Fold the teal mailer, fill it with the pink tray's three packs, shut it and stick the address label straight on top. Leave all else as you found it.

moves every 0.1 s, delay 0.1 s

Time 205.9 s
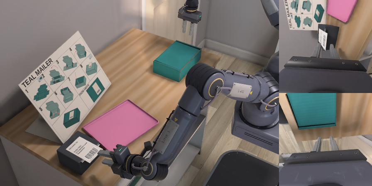C540 R559730646497600502417497556028e620635609 L462736445423538552532593480030e545655450

L483502514499499500500
L485501513
L491500508
hold
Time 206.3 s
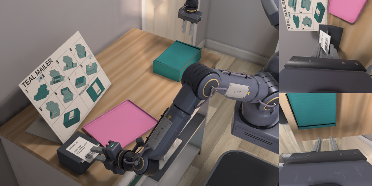C540 R559730646497600502417497556028e620635609 L454737450423538551532592479030e543657452

hold
L501498500500500501470
hold
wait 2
L502499501
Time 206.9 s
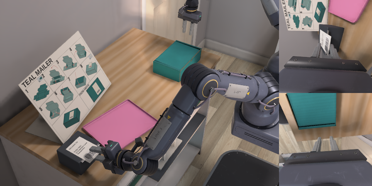C540 R559730646497600502417497556028e620635609 L454737450422537551531593479030e542658452

hold
hold
hold
hold
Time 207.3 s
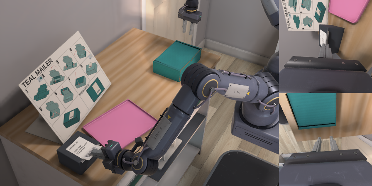C540 R559730646497600502417497556028e620635609 L454737450422537551531593479000e542658452

hold
L501484500
L501467503
L504452513499500498500
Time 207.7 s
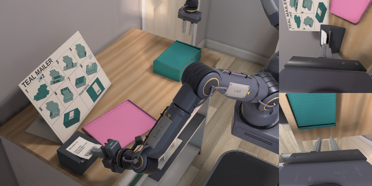C540 R559730646497600502417497556028e620635609 L454733450422537551531593479000e543656453

L509451527498500497500
L517467544
L523488556500500500500
L525499563501499501500
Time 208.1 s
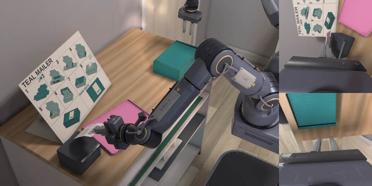C540 R559730646497600502417497556028e620635609 L458718463423540550534592478000e552641460

L526500564
L526500564501500501500
L526500562501500501500
L526501562501499501500
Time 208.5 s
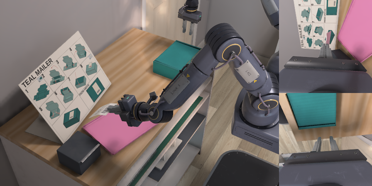C540 R559730646497600502417497556028e620635609 L468719490422538549533592480000e559632466

L526501563
L525501562500499501500
L526500562
L527500562501499502500
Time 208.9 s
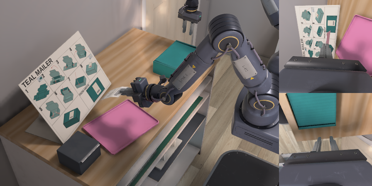C540 R559730646497600502417497556028e620635609 L479719517421537549532593481000e561629473

L528499559
L530499558501499501500
L533498557
L537498556500500500500
